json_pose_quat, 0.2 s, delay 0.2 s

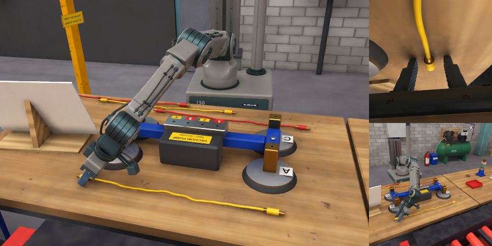R 718 -306 16, -8 -61 -79, 99 -12 -1, 40. Base. Camera 1412 135 606, -85 -19 -49, -19 98 -4
{"arm": {"position": [0.718, -0.306, 0.016], "rotation": [0.215, 0.707, 0.627, -0.246], "gripper": 0.040}, "base": [0.000, 0.000, 0.000]}

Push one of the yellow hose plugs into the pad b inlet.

{"arm": {"position": [0.718, -0.307, 0.013], "rotation": [0.213, 0.707, 0.628, -0.246], "gripper": 0.000}}
